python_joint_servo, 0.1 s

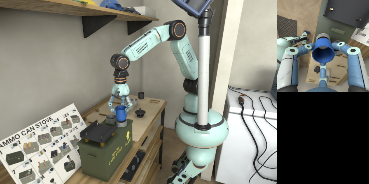R joints -50 20 96 -6 60 67, 324 375 266, 1 0 -100, 97 -25 1, 52, tips 0 -33 146, 31 18 146, -29 17 147. Torso joints 303. Base. Camera -66 1107 659, 35 -87 -34, -93 -37 0
arm.servo_j([-0.871, 0.351, 1.679, -0.100, 1.043, 1.175])
arm.gripper.move(0.052)
arm.move_thumb(0.000, -0.033, 0.146)
arm.move_index(0.031, 0.018, 0.146)
arm.move_middle(-0.029, 0.017, 0.147)
torso.move(0.303)
base.move(0.000, 0.000, 0.000)

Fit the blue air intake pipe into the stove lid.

arm.servo_j([-0.871, 0.356, 1.687, -0.101, 1.030, 1.175])
arm.gripper.move(0.037)
arm.move_thumb(0.000, -0.017, 0.141)
arm.move_index(0.012, 0.005, 0.138)
arm.move_middle(-0.010, 0.005, 0.139)
